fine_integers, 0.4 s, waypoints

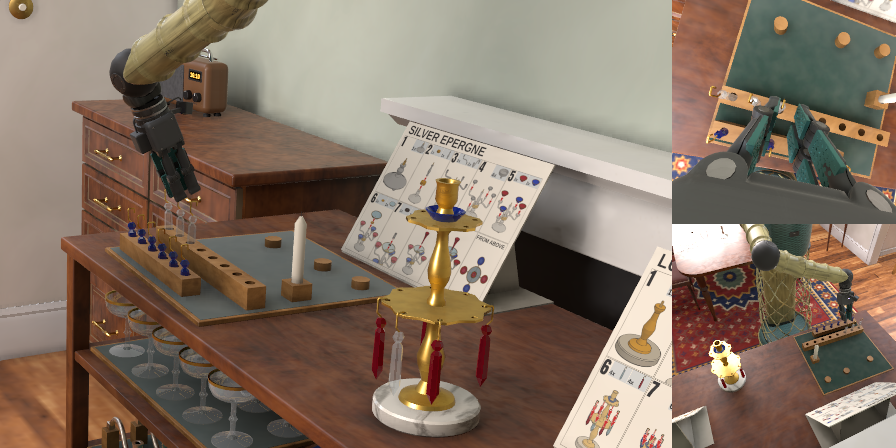R 657 153 163, 42 1 -91, 3 -100 0, 22. Base. Camera -111 -1728 657, 49 83 -26, 87 -49 7
65719,15290,16304,-30638,-398,-6665,2200,0,0,0

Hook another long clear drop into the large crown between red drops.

65990,15600,12959,-30565,-559,-6691,2200,0,0,-1
